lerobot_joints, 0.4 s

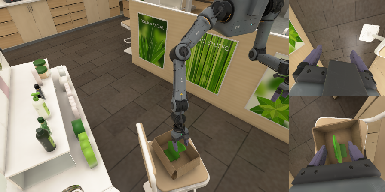R joints 37 61 -83 51 -24 11 -102, 435 -616 7, 34 3 -94, 9 -100 0, 68. L joints 7 -1 -18 100 3 -107 16, 448 120 161, 0 0 -100, 0 -100 0, 94. Torso joints 645. Base. Camera 865 -1042 933, -68 29 -67, 39 92 0
{"right_j1.pos": 37.0, "right_j2.pos": 61.4, "right_j3.pos": -83.1, "right_j4.pos": 50.8, "right_j5.pos": -23.5, "right_j6.pos": 10.5, "right_j7.pos": -102.3, "right_grip.pos": 73, "left_j1.pos": 6.9, "left_j2.pos": -1.4, "left_j3.pos": -18.1, "left_j4.pos": 99.9, "left_j5.pos": 2.7, "left_j6.pos": -106.9, "left_j7.pos": 15.6, "left_grip.pos": 100, "t1.pos": 644.6, "forward.pos": 0.0, "left.pos": 0.0, "turn_left.pos": 0.0}

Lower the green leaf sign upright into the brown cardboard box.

{"right_j1.pos": 39.6, "right_j2.pos": 74.6, "right_j3.pos": -80.6, "right_j4.pos": 71.7, "right_j5.pos": -28.8, "right_j6.pos": 3.6, "right_j7.pos": -98.6, "right_grip.pos": 100, "left_j1.pos": 6.9, "left_j2.pos": -1.4, "left_j3.pos": -18.1, "left_j4.pos": 99.9, "left_j5.pos": 2.7, "left_j6.pos": -106.9, "left_j7.pos": 15.6, "left_grip.pos": 100, "t1.pos": 644.6, "forward.pos": -0.2, "left.pos": -0.1, "turn_left.pos": 0.0}
